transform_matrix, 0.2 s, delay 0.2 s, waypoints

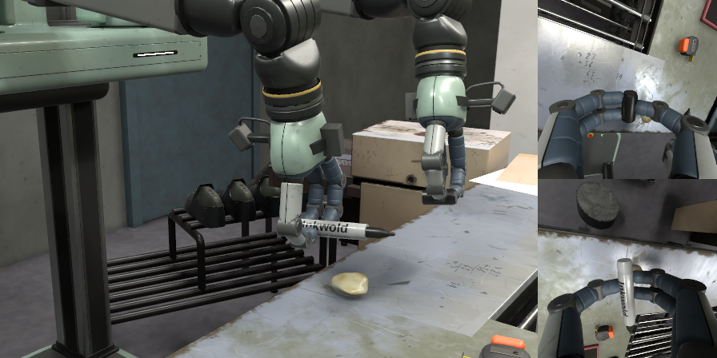R 681 -103 77, 3 24 -97, -21 95 23, 10, tips 0 -15 130, 12 12 129, -12 13 129. L 767 36 99, 19 -24 -95, 20 -94 28, 11, tips 0 17 129, 12 -12 130, -12 -12 129. Camera 1060 -667 327, -60 76 -26, 78 62 0
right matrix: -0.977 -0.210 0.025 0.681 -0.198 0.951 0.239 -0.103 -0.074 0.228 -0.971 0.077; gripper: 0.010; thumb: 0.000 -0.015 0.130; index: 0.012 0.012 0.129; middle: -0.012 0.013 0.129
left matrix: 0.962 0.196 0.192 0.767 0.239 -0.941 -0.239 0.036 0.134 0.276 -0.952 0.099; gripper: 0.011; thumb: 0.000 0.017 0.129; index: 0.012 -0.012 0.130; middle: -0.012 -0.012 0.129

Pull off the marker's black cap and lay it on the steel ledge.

right matrix: -0.989 -0.147 0.000 0.702 -0.147 0.989 0.013 -0.160 -0.002 0.013 -1.000 0.026; gripper: 0.000; thumb: 0.000 0.006 0.113; index: 0.012 -0.002 0.122; middle: -0.012 -0.003 0.122
left matrix: 0.968 0.229 0.100 0.735 0.235 -0.971 -0.050 0.089 0.086 0.072 -0.994 0.037; gripper: 0.000; thumb: 0.000 -0.003 0.115; index: 0.012 0.004 0.121; middle: -0.012 0.003 0.120
